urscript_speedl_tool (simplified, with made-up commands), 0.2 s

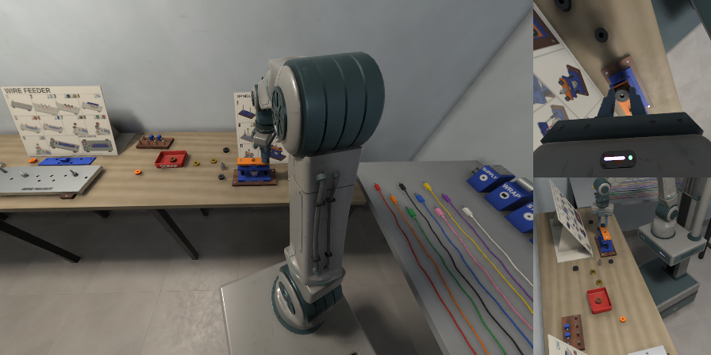R -2 439 515, 0 100 0, -35 0 -94, 24. Camera 556, 0 73 68, 100 0 0

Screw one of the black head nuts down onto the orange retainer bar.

speedl(in_tool([-0.002, -0.005, 0.000, 0.00, 0.00, -0.03]), a=5)
rq_move(164)
